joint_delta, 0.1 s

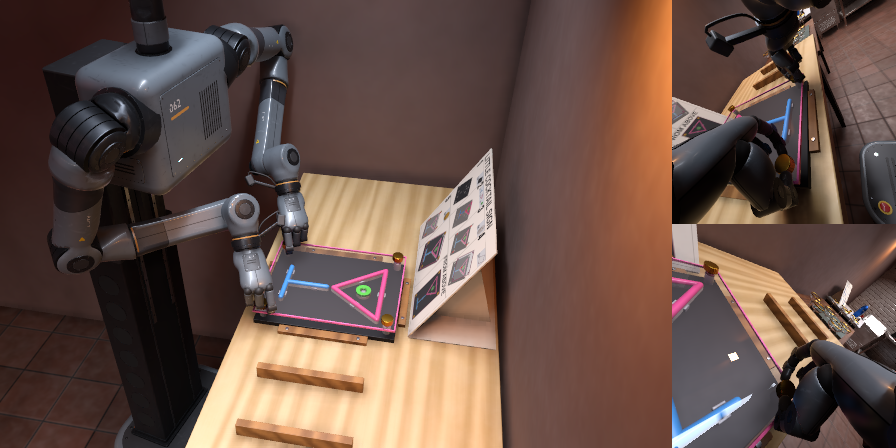R joints -26 7 -60 109 -53 -96 101, 282 -56 39, 1 1 -100, 62 -79 0, 9, tips 15 30 107, 26 65 109, 6 45 64, -14 43 56. L joints -12 80 -65 134 -19 -24 52, 244 161 37, 0 -1 -100, -66 76 0, 10, tips 19 -28 108, 25 -63 109, 6 -45 64, -14 -43 56. Torso joints 815. Base. Camera 798 -937 1006, -29 75 -59, 93 37 1

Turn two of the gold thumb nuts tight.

R496502499503501499501491t499500500i500499500m500500501r500499501 L501499496501500498497490t500501500i500501500m500500500r500500501 B500500500
